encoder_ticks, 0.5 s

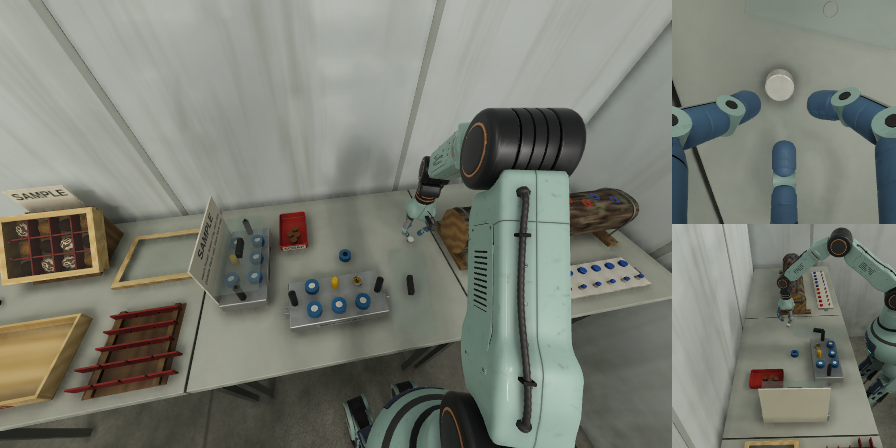R joints 22 38 91 5 44 -79, 493 -204 877, -1 1 -100, 60 80 1, 36, tips 0 -26 146, 23 13 146, -23 13 146. Torso joints 272. Base. Camera 48 190 1519, 63 -17 -75, -25 -97 0
2298,2483,3079,2105,2554,1153,36,0,-26,146,23,13,146,-23,13,146,272,0,0,2048

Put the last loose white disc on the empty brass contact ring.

2301,2523,3095,2111,2497,1141,28,0,-24,146,19,11,146,-21,12,146,272,0,0,2048
